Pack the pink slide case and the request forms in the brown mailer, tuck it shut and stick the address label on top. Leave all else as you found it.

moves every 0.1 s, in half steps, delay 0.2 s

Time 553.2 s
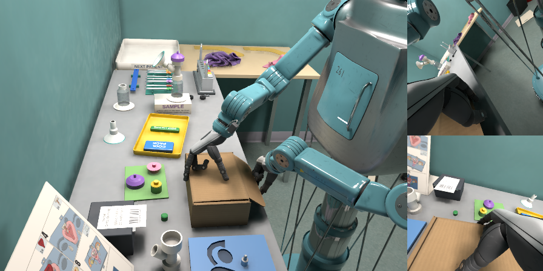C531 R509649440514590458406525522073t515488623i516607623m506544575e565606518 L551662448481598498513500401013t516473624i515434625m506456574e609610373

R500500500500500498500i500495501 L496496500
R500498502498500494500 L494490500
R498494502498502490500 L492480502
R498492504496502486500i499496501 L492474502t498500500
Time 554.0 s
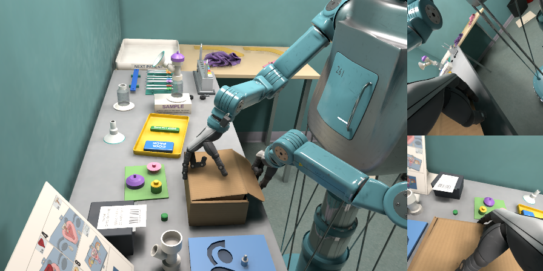C531 R508647441523586455409535523073t515488623i516608622m506544575e563604517 L550657448481598498512500401013t515473624i515434625m506456574e607609373

R498490500493504480500i498485504 L484470499
R498492500493506478500i498485504 L482470499
R496492500493506478500 L480472497t497500500
R496492500493506480500 L478472497
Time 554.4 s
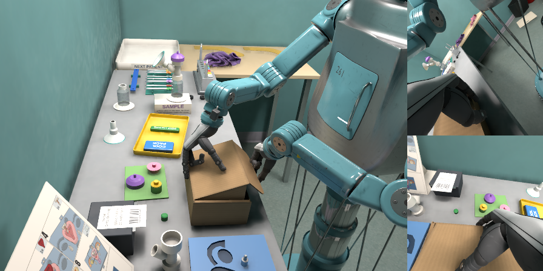C531 R507644441532581451415548523070t515487623i516601625m506544575e561602516 L547650448481598498513500401013t516473624i515434625m506456574e605608373

R496492500493508480500 L476474497i499499500
R496494500493508482500i500494501 L474476497
R496494500493508482500i500495500 L472478497t496500500
R496494500493506484500i500497500 L474480497
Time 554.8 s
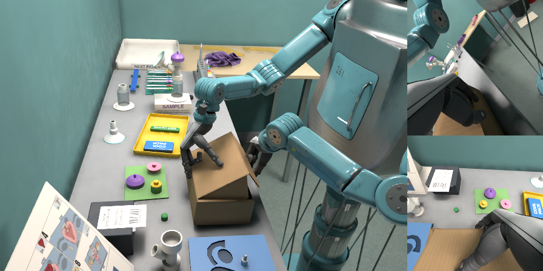C531 R506642441540573445424560525068t515488623i515596626m506544575e559599513 L543645448481598498513500401013t516473624i515434625m506456574e601606373

R498496500494506488500 L472484497
R500498500496506490500 L474488497
R500498500498504492500 L478490497t498500500
R500498500498502494500 L484494497
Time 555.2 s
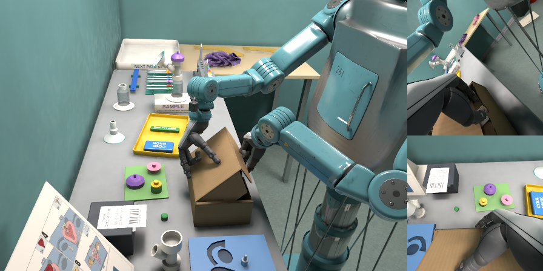C531 R505641441544567440431568525068t515488623i515597626m506544575e557597512 L538641447481598498513500401013t514473625i515433625m506456574e597604374

L490496498i500500501
hold
hold
Ri500495501 Lt498500499
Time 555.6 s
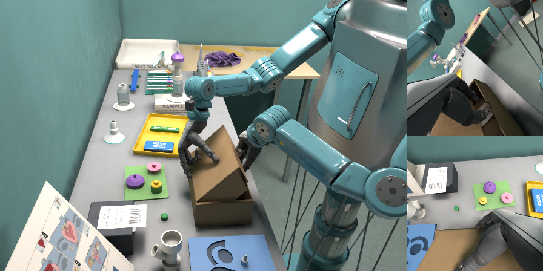C531 R505641441545564438434571525068t516488623i515597626m506544575e557596511 L535641446481598498513500401013t515473625i515433626m506456574e595603374

Li500501499
Rt498500500
Lt498500500
hold
hold
Rt497501500
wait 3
Ri499497500 Lt499500500
hold
hold
Ri499496501
Rt498502500 Li500499500
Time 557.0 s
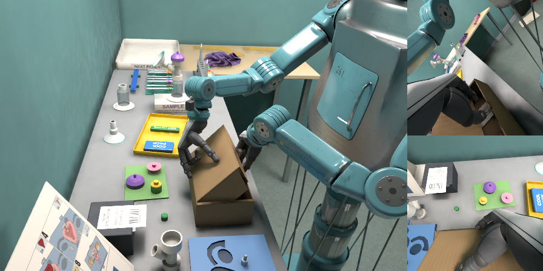C531 R505641441545564438434571526067t515487623i515596626m506544575e557596511 L535640446481598498513500401013t516473624i515434625m506456574e595603374

Ri500496501 Lt498499500
hold
Rt498502500
Lt497500500
Rt498503500i500497500
Rt498503501
Rt498504501
Rt499505501i500496501 Li499500500
Ri500497501
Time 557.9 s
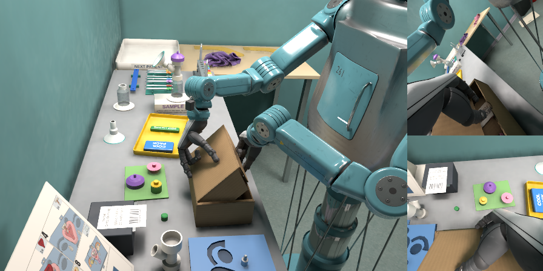C531 R505641441545564438434571525066t515489623i516596626m506544575e557596511 L535641446481598498513500401013t516472625i515433625m506456574e595603374

Ri499496501 Lt497500499
Rt498502500i499497501
hold
hold
Ri500498500
Lt497501500
Ri500499500
Ri499500500
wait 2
Li500500501
Ri500500499 Lt497501501
hold
Ri500501500 Li500501499
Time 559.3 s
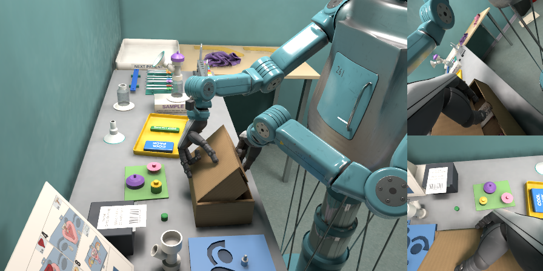C531 R505641441545564438434571525063t516492623i515597626m506544575e557596511 L535641447481598498513500401013t515473624i515433626m506456574e595603374

Ri499500501
Ri500499501
Ri500498500
Lt497499499
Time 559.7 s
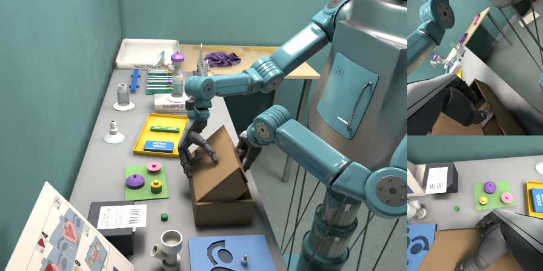C531 R505641441545564438435571525064t516492623i515598626m506544575e557596511 L535641447481598498513500401013t515474625i515434625m506456574e595603374

Ri500500499 Lt498499499
Rt497501500
Ri500499500
Li500499500
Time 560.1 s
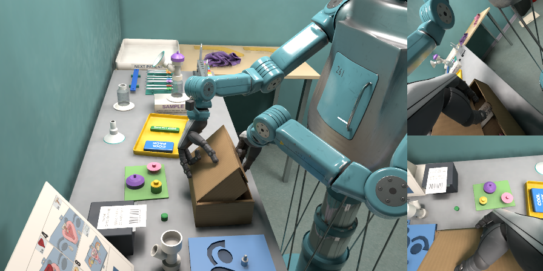C531 R505641441545564438435571525064t516492623i515598625m506544575e557596511 L535641446481598498513500401013t515473624i515434625m506456574e595603374

Ri500498501
Ri500497501
Ri500496501
hold
hold
hold
Ri500496501
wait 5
Ri500497500 Li500499501
hold
Rt497501499i499498500
Ri499497501
hold
Li499501499
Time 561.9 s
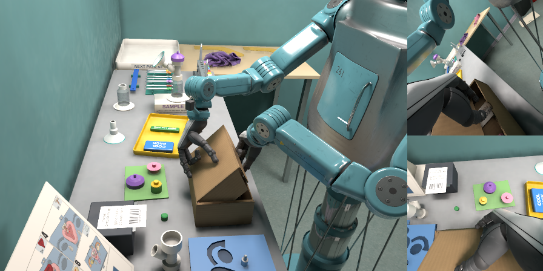C531 R505641441545564438434571526063t516492623i516596626m506544575e557596511 L535641446481598498513500401013t515473624i515433626m506456574e595603374

Ri500497500
Ri500498500
Lt497500500
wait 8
Li501500500
hold
hold
Li499500500
Ri499497500 Lt497500499
hold
Rt498501500i500497501
Ri500495501
Ri500496501
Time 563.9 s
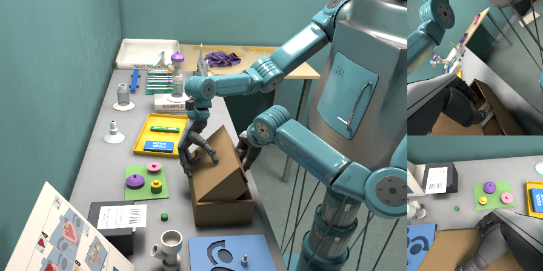C531 R505641441545564438434571525063t516492622i516596626m506544575e557596511 L535641446481598498513500401012t515473624i515434625m506456574e595603374

hold
Li500499500
Rt499501500
Ri500497500 Lt497500500
Lt499500500i500501500
Ri499498500 Lt500496500i501505499m500500499
Lt500492499i501509498m500500497
Lt500491498i501509498
Rt500501501i500497501 Lt499495499i500503500m500500497
Lt499500500i500498501m500500497
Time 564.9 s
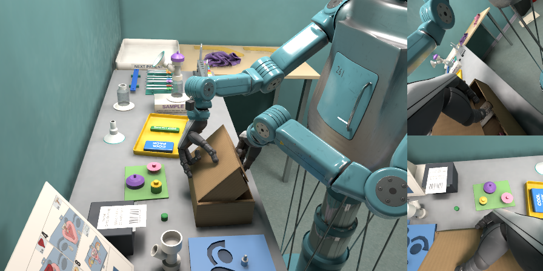C531 R505641441545564438434571525063t516492622i515595626m506544575e557596511 L535641446481598498513500401005t517468624i516440624m507456572e595603374

Rt500501500i500496501 Lt498503501i499495501m500500497
Ri500497501 Lt498503501m500500497
Rt500501500 Lt498503500i499496500m500500499
Lt498503500m500500501
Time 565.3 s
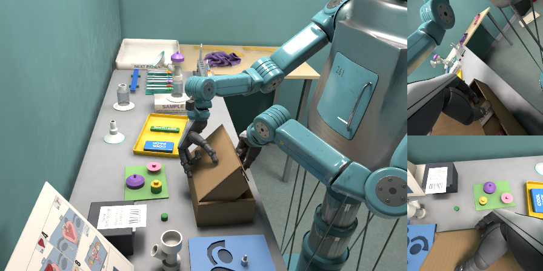C531 R505641441545564438434571526062t516492622i516595626m506544575e557596511 L535640446481598498513500401005t517467624i516439624m507456569e595603374

Rt501500500i499499500 Lm500500502
Ri499500499 Li500498501m500500503
Ri499501499 Lt499502501
Rt498497501i499501499 L498500500m500500502
R502502500502500502500
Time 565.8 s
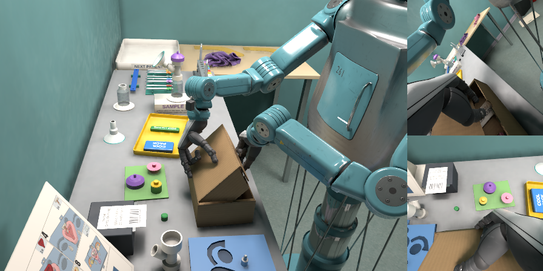C531 R505641441545564438434571526062t517492622i516595626m506544575e557596511 L535640447481598498513500401008t517469624i515436625m507456570e595603374

R502504500504498506500t498498500i499499501 L496500500t498502500i499499500m500500502
R504504500506494512500t498500499i500498501 L494502498500500502500t498503500i500497500
R506508498509490520500i500499500 L494506498500502506500t498504500m499500502
R510514498511488528500t495503500i500504499e511516518 L496510498498502512500t497504500i500497500
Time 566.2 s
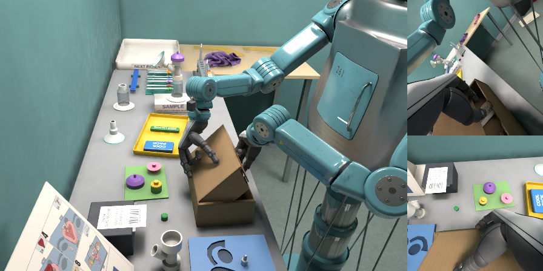C531 R505641441544566439433569526066t517489623i515596626m506544575e557596511 L535641447481598497513500401010t517471625i516435625m507456572e595603374

R514518498513488532500t495505501i500510498e513520522 L502512498497500520500t496503500i499498500
R514518500513490532500t494506501i500509498 L508512500497500528500t496502500
R510516500511492530500 L518512501497500532500t496502500
R508516500509492528500 L524508503495500534500t496501500
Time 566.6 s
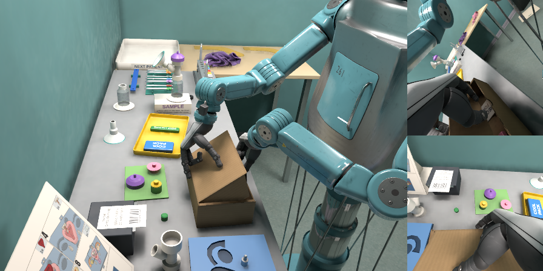C531 R507643441537577447420555525068t517489623i515600625m506544575e559599514 L534642446473596497512500401015t517475625i516432625m506456574e597604374

R508518500509494526500i500501500 L532504503495500536500t495501499
R506518500509496524500 L538498503497502534500
R504514500507496520500t496501500 L544492497497502528500t499500500
R504510500505496516500 L543486483497500522500t502499500
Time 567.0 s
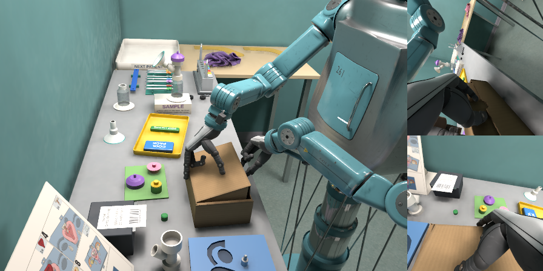C531 R508646441523586454410537524067t516492623i515605624m506544575e562603517 L538644447450586494513500401017t514476624i515432625m506456574e608608371

R502510500502498512500 L535482465498500512500
R502508500502498510500t498501500 L528480449t502499500
R502508500502500510500 L524478441500500502500
R502508500502500510500 L520478441
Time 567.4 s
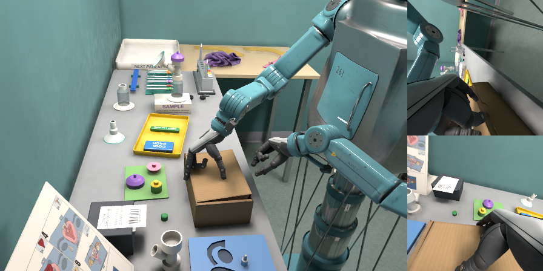C531 R508649441514590458406526523067t514492623i515605624m506544575e564605518 L546641443437577493512500401016t514475624i515432625m506456574e620608365

R504508500502498508500i501502500 L510478446504496500500e531464457
R504506500502498508500t499501500 L498478450508492500500e529468465
R502506502502500508500 L486480454512486502500e523472471
R500502502t499500500i499500500 L479480459516484501500e517476477
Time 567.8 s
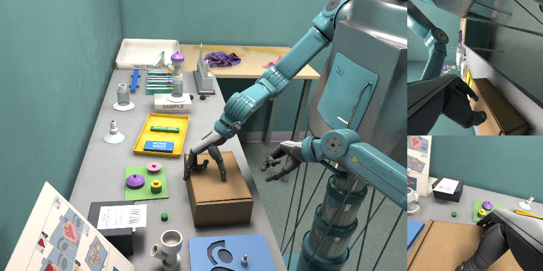C531 R509650441509591459405520523067t514492623i515605624m506544575e565606519 L550636431436577493513502401016t515475624i515432625m506456574e626600354

R500498500t500501500 L475482461518482501500e515480483
R498490500500500500500 L475482461518482501500e516482485
R496480500t500499500 L475482461518482501500e516484487
R494470502t500496500 L475482461518482501500e514486490
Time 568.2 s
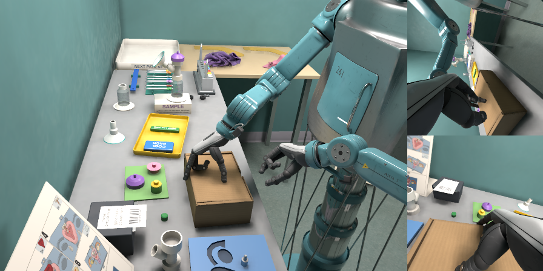C531 R509650441506592460404516523068t515492623i515606623m506544575e566607519 L547632422436577494524512404016t515475624i515432625m506456574e631595349

R494460506500500498500t500495500 L475480463518484501500e514488492
R497454520 L475482461518484501500e512490494
R497450542t501499500 L475482461518482501500e512492496
R500450564 L475480461516482501500
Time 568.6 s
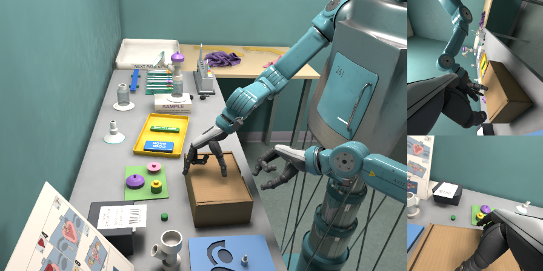C531 R508644442507591460404517523071t514489623i515606624m506544575e564605520 L541628414436577497535525410016t515475624i515432625m506456574e634591347

R501448580 L475480463516482501500
R503450588 L475482463518482501500
R503450590e499488578 L475482461518482501500
R501450590500500500500e499482578 L475482461518482503500
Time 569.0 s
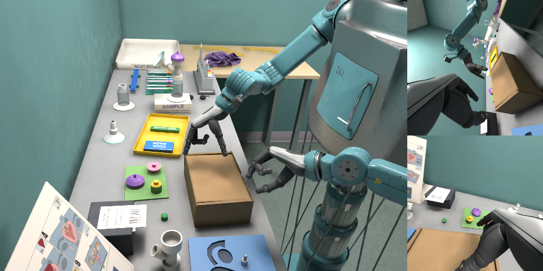C531 R508633454507591460404517523072t515488623i515606624m506544575e562604530 L536623405436577498546537419016t515475624i515432625m506456574e636589345

R501450586 L475482463516482501500
R501456576 L479484469514486502500
R502468556 L483488477510490502500
R501480534 L489494484506492502500
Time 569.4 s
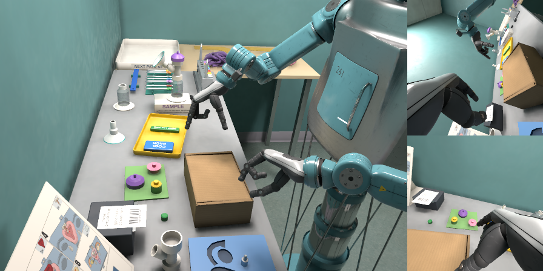C531 R508623473506591460404517523072t515488623i515606624m506544575e563602546 L531619397435576500555547431016t515475624i515432625m506456574e637590346

R500492514 L496498492504496500500
R498498504
hold
R500500500
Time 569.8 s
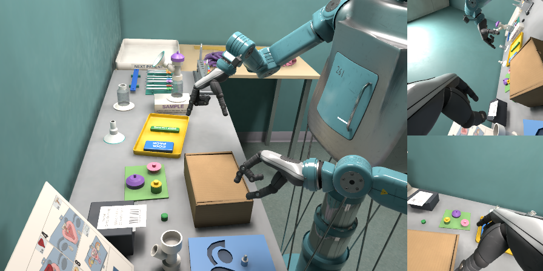C531 R508618481507591460404517523072t515488623i515606624m506544575e564600553 L528618394435576501559551437016t515475624i515432625m506456574e638591346

B501497500
B502489500
B505475499
L498498506 B507461499
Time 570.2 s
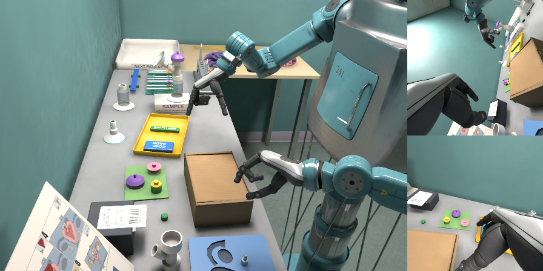C531 R508617481507591460404517523072t515488623i515606624m506544575e563600553 L528618394435576501559551438016t515475624i515432625m506456574e637590346

L496498508498500500500 B509450499
B511444499
L500500502 B511443499
B511445499
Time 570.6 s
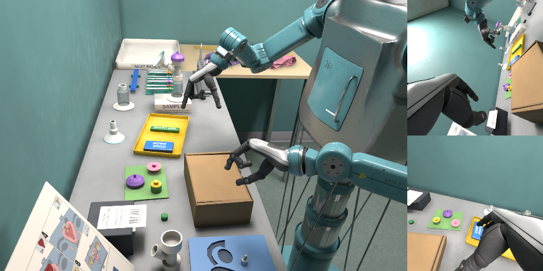C531 R503618496507591460404517523072t515488623i515606624m506544575e558600568 L522618409435576501559551437016t515475624i515432625m506456574e632590361

B509452499
B507462499
B505475499
B502489500
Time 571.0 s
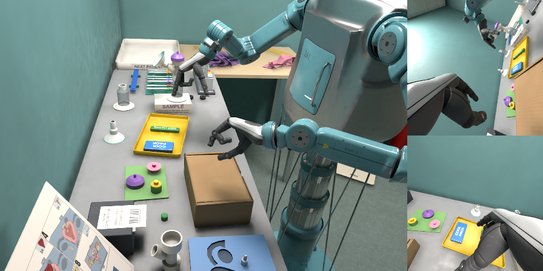C531 R494618520507591460404517523072t515488623i515606624m506544575e550600591 L513618432435576501558551437016t515475624i515432625m506456574e623591384

hold
hold
hold
hold
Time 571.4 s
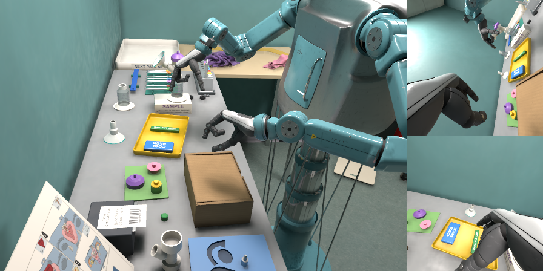C531 R492618526507591460404517523072t515488623i515606624m506544575e547600597 L511618439435576501558551437016t515475624i515432625m506456574e620591390

hold
hold
hold
R504504488500498502500t500510501i500496501 L494506492504496500500
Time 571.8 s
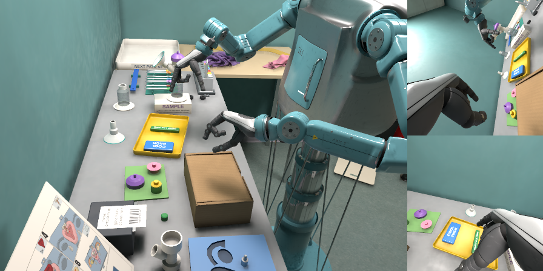C531 R492618526507591460404517524072t515488623i515606624m506544575e548600597 L511618438435576501558551437016t515475624i515432625m506456574e620591390

R507510472498494502500t500515502i500490502 L483514481508492500500
R514516447496490504500t500515501i500488501 L473526465516486501500
R518520427494486506500t500512500i500487500 L464536451522482501500
R521524417494484508500t500511500i500489500 L458542443524478501500
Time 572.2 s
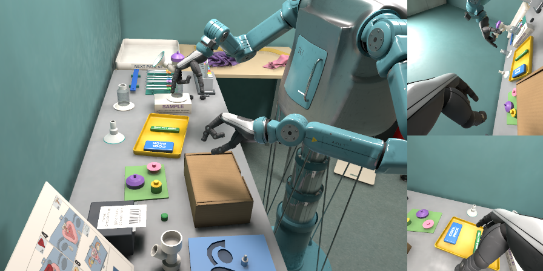C531 R493619523506591460404516522060t515497624i515600625m506544575e548600596 L510619437435576501560553440016t515475624i515432625m506456574e620592391

R521526415494484508500t500513500i500488500 L454540441526476501500
R521526415494484508500t500512500i500488500 L454542443526476501500
R521524415494484508500t500510500i500488500e502512454 L456542441526476501500
R521524413494484508500t500508500i500488500e502510454 L456542441526476501500
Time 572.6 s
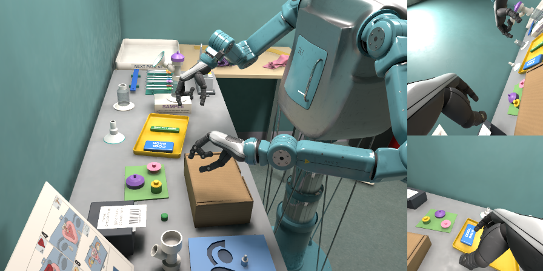C531 R497623507507590457401512510037t515512625i515584625m506544575e548604587 L501627426434575505567562460016t515475624i515432625m506456574e617596394

R521524413494484508500t500508500i500493500e504508452 L454542441526476501500
R521526415494484508500t501505499i501493499m500500499e506508452 L454542441524476501500
R521526415494484508500t500500499i500498500e506508450 L456544443524476501500
R521524417494484508500t500502500i500498500e506506450 L454548453522480501500
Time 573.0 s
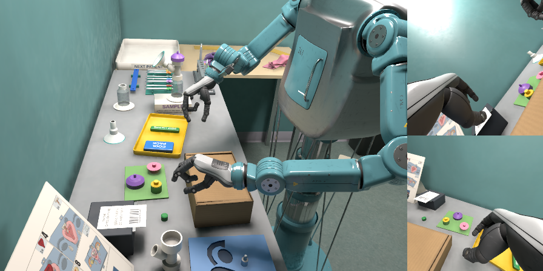C531 R501629488507589454400507498018t515524625i515570626m506544575e549607576 L492636413432573508571568485016t515475624i515432625m506456574e610599397

R521522421494486506500t500512497i501489497m500500498e506504452 L455548465518484499500
R516518439494488506500t499500500i500498500m500500501 L463538479510490500500
R509512462496492504500t500503500i500497500m500500501 L474530491
R505504482t500495502i499505502 L486514498
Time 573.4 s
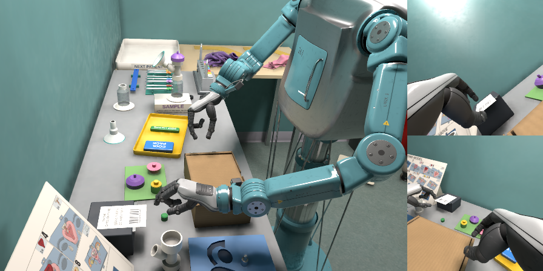C531 R506634471507587452401501487010t516529624i516565625m506543573e550608565 L482645403430571509571570506016t515475624i515432625m506456574e597599400

hold
hold
Rt500499500 L502502500
hold
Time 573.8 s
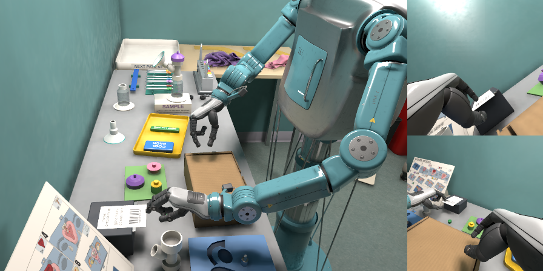C531 R507635465507587451401499483012t515528625i515566626m506543574e551608562 L478649402430571509571570509016t515475624i515432625m506456574e592599403

hold
hold
R500500498 L500502498
hold
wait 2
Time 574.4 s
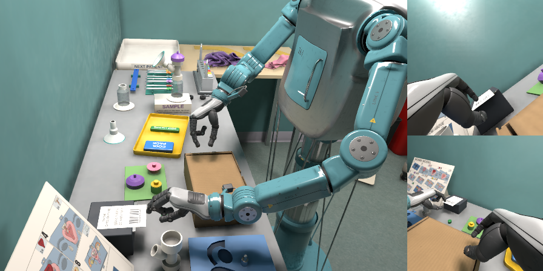C531 R507635465507587451401499483013t515527625i515566626m506543574e551608562 L478650402430571509571569509016t515475624i515432625m506456574e592599403

L494500502
L488502502
L478504503500498500500
L472504503
L470504503
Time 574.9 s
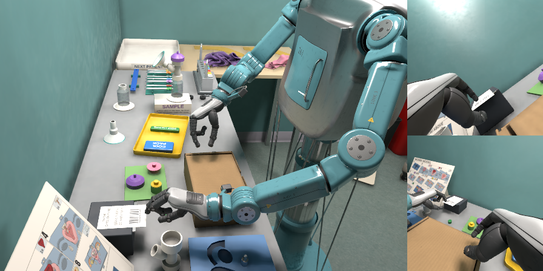C531 R507635465507587451401499483013t515527625i515566626m506543574e551608562 L477650402430571509571569509016t515475624i515432625m506456574e590599403

L470502503
L478500503
L486500502
hold
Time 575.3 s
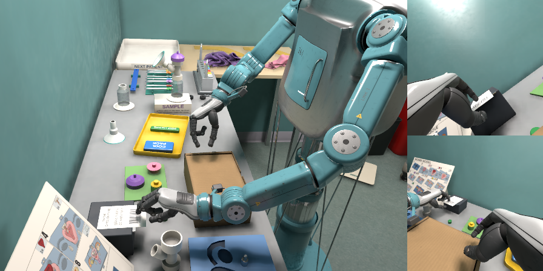C531 R507635465507587451401499483013t515527625i515566626m506543574e551608562 L470651403430571508571570509016t515475624i515432625m506456574e582598408

hold
hold
Lt500496500i500505500
hold
Li500505500
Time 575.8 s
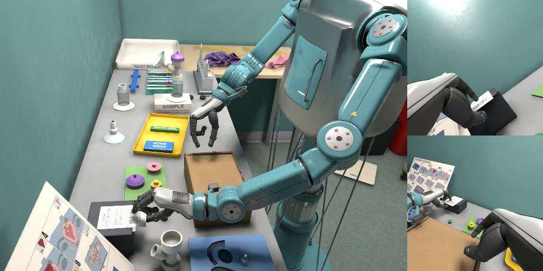C531 R507635465507587451401499483013t515527625i515566626m506543574e551608562 L469651403430571508571570509016t515475624i515432625m506456574e581598408

Lt500497500i501505500
Lt500497500i501505500
Lt500497500i501505500
Lt500497500i500505500
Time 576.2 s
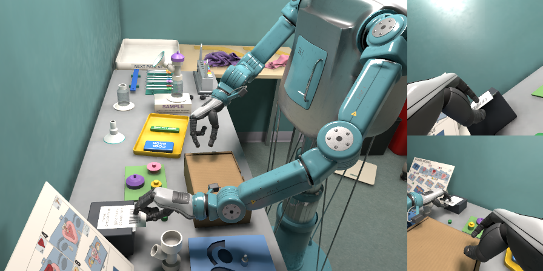C531 R507635465507587451401499483013t515527625i515566626m506543574e551608562 L469651403430571508571570509009t515470624i516437626m506456574e581598408

Lt500497500i500505500
Lt499497500i500505500
Lt499496500i500505500
Li500500499
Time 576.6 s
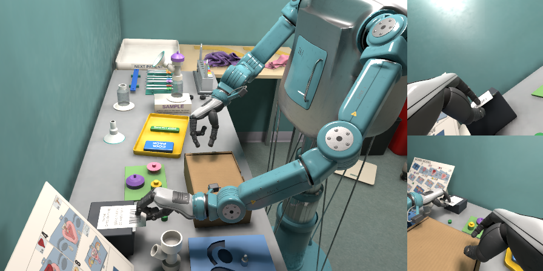C531 R507635465507587451401499483013t515527625i515566626m506543574e551608562 L469651403430571508571569509002t516467624i516443626m506456574e581598408

Lt500498500i501504499
Lt501493498i502510497m500500499
Lt501492498m501500497
hold
